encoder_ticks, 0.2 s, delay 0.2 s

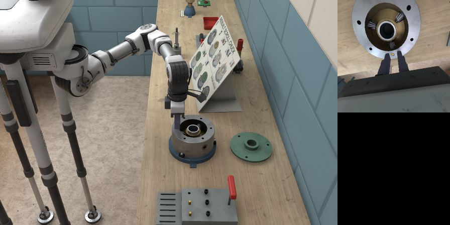R joints -50 96 78 124 78 97 104, 617 -85 121, 0 1 -100, 1 -100 -1, 20. Torso joints 622. Base. Camera 610 -1055 957, -2 78 -63, 100 2 0
1480,3138,2934,3464,2940,3151,3228,20,622,0,0,2048

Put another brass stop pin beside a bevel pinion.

1640,3159,2964,3380,2945,3133,3154,20,622,0,0,2048
